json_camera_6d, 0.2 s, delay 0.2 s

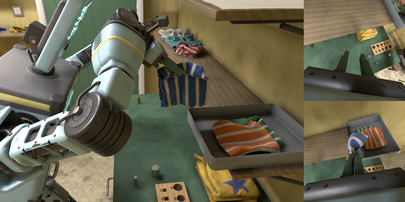R 79 -91 725, 77 52 38, 11 47 -88, 4. L 13 -177 1067, 56 82 15, -40 43 -81, 30. Base. Camera 1600, 0 -88 -47
{"right": {"position": [0.079, -0.091, 0.725], "rotation": [0.629, -0.716, -0.301, 0.113, 0.468, -0.876], "gripper": 0.004}, "left": {"position": [0.013, -0.177, 1.067], "rotation": [0.727, -0.390, -0.566, -0.401, 0.427, -0.810], "gripper": 0.030}, "base": [0.000, 0.000, 0.000]}

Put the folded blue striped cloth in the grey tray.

{"right": {"position": [0.125, -0.087, 0.723], "rotation": [0.622, -0.721, -0.306, 0.112, 0.468, -0.876], "gripper": 0.001}, "left": {"position": [0.013, -0.177, 1.067], "rotation": [0.727, -0.390, -0.566, -0.402, 0.427, -0.810], "gripper": 0.030}, "base": [0.000, 0.000, 0.000]}
